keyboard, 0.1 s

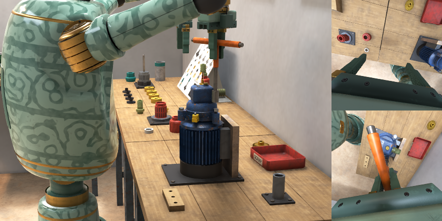R 140 212 1538, -1 100 0, 75 1 67, 16. L 57 238 1913, 0 100 0, 14 0 -99, 110. Base. Camera 582, 0 23 97, 100 1 0

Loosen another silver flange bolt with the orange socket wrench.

R> a15 s5 e4 x16
